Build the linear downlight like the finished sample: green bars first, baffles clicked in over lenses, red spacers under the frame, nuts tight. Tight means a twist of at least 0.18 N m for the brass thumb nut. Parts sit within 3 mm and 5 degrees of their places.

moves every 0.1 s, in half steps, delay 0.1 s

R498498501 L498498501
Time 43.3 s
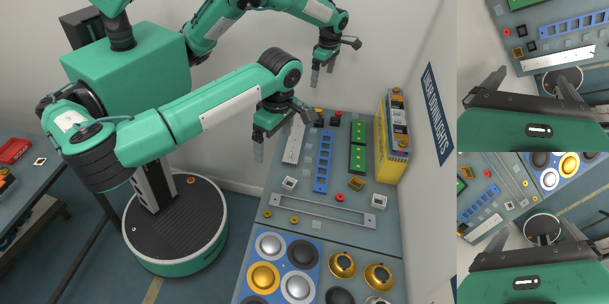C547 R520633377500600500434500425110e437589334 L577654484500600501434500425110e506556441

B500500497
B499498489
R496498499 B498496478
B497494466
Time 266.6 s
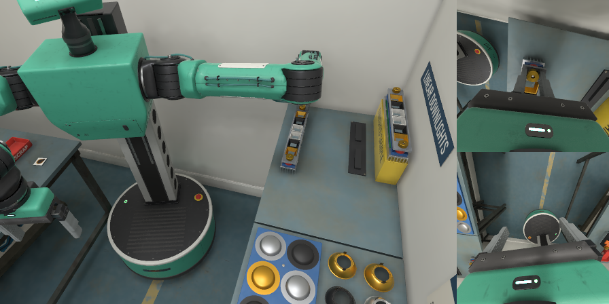C547 R399633320500600501400500497110e311589352 L566695494500600500592500461026e539608411

L498498501500618500500
L498498501501618498500
L498498501501618498500e499486504
L498498501500618500500
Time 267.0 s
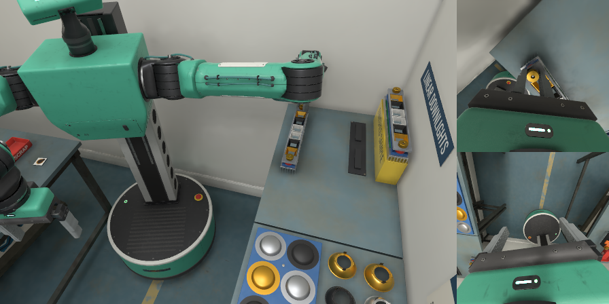C547 R399633320500600501400500497110e311589352 L566695494500600500542500409026e539607411

L498498501500618500500
L498498501500618500500
L498498501501616498500
L498498501501602498500
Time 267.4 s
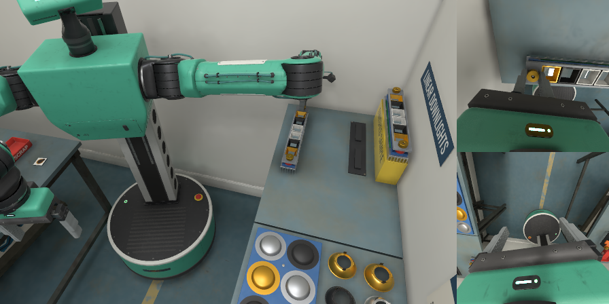C547 R398633320500600501400500497110e311589352 L566695494500600500450500413026e540605412

L498498501500584500490
L498498501500550500500
L498498501500520500500
hold
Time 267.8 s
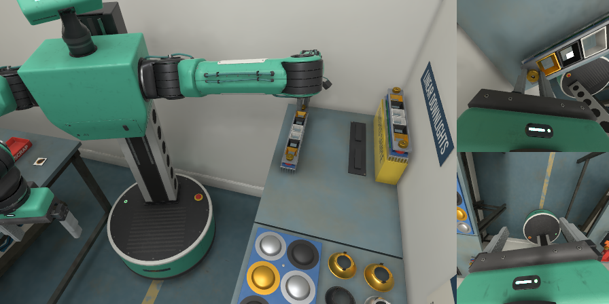C547 R399633320500600501400500497110e311589352 L566695494500600500415500447025e539604413

L498498501500504500500
L498498501500510500500
L498498501500516500500
L498498501500518500500
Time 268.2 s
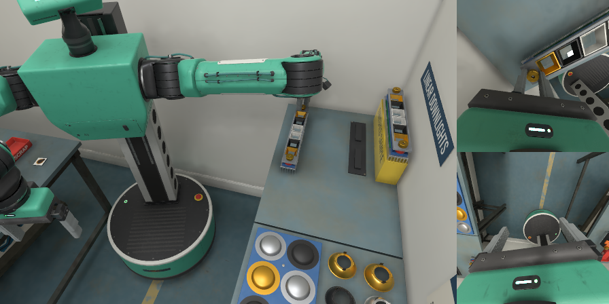C547 R399633320500600501400500497110e311589352 L566695494500600500414500450025e539604413

L498498501500518500500
L498498501500514500500
hold
hold
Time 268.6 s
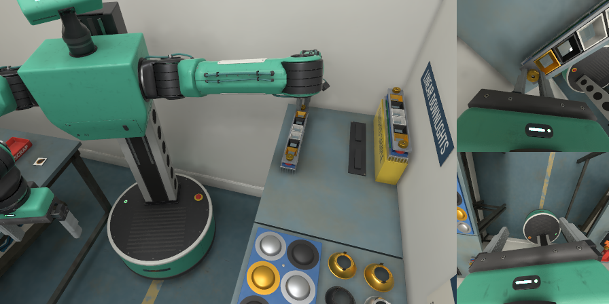C547 R399633320500600501400500497110e311589352 L566695494500600500409500460025e539604413

L498498501500502500512
hold
hold
L499498502
L499496502
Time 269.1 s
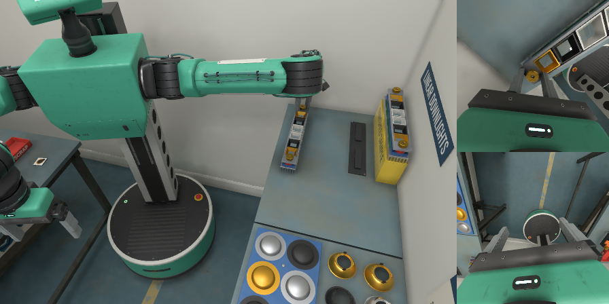C547 R398633320500600501400500497110e311589352 L566695494500600500408500460037e539604413

L499484502
L495470503
L484446506
L468426511
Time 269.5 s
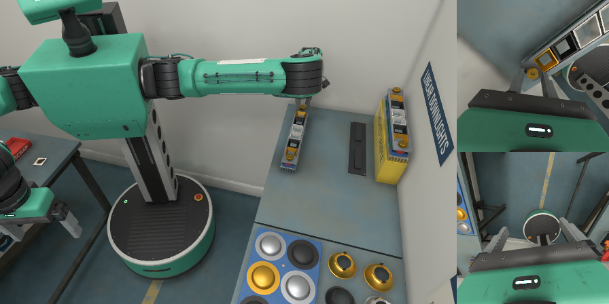C547 R399633320500600501400500497110e311589352 L565691494500600500408500460037e539603412

L447420518
L432426526
L426434526
L430442526
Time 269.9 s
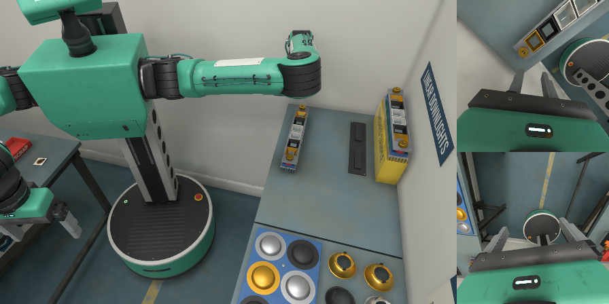C547 R398633320500600501400500497110e311589352 L554675498500600500408500460037e537601409

L447458518500500500500
L465474513
L483486508
L493494504
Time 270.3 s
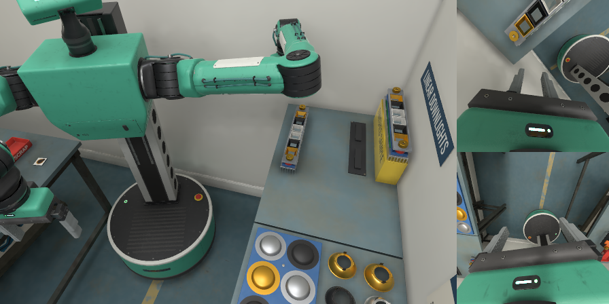C547 R398633320500600501400500497110e311589352 L544667501500600500408500460037e537600409

hold
hold
hold
hold
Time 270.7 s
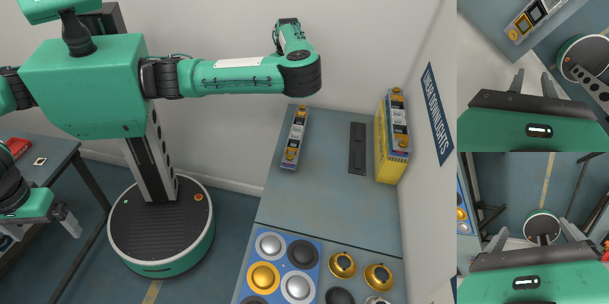C547 R399633320500600501400500497110e311589352 L544667501500600500408500460037e537600410

hold
hold
hold
hold
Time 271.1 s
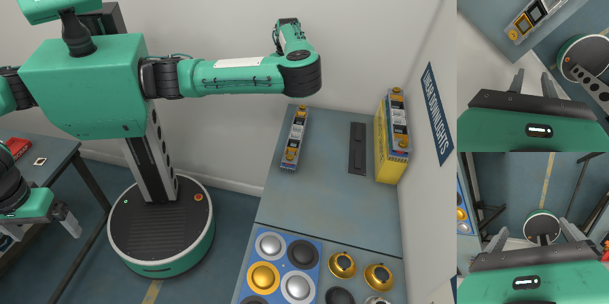C547 R399633320500600501400500497110e311589352 L544667501500600500408500460037e537600410

done
